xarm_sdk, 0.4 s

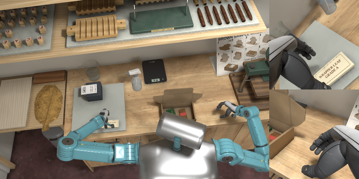R 375 -321 132, -7 50 -87, 99 14 0, 40, tips 15 20 124, 21 74 126, 4 75 125. L 365 409 111, 0 0 -100, -100 3 0, 79, tips 15 1 125, 21 -94 126, 4 -94 125. Base. Camera -391 107 1676, 53 6 -84, -1 -100 -8
right.set_servo_cartesian([374.7, -320.5, 131.7, -180.0, -30.0, 98.1])
right.set_gripper_position(353)
right.move_thumb(14.9, 19.5, 124.3)
right.move_index(21.1, 74.3, 125.5)
right.move_middle(3.9, 74.5, 125.4)
left.set_servo_cartesian([364.8, 409.5, 110.7, -179.8, -0.1, -91.9])
left.set_gripper_position(700)
left.move_thumb(14.7, 0.5, 124.7)
left.move_index(20.8, -93.5, 125.6)
left.move_middle(3.8, -93.7, 125.1)
base.move(0.0, 0.0, 0.0)

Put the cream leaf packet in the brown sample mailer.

right.set_servo_cartesian([374.6, -320.6, 131.7, -180.0, -30.0, 98.1])
right.set_gripper_position(354)
right.move_thumb(14.9, 19.2, 124.0)
left.set_servo_cartesian([367.4, 407.2, 100.8, -179.8, 0.0, -91.4])
left.move_thumb(14.8, 0.4, 124.7)
left.move_index(20.7, -93.7, 125.5)
left.move_middle(3.9, -93.9, 125.1)
base.move(-0.1, -0.1, 0.0)
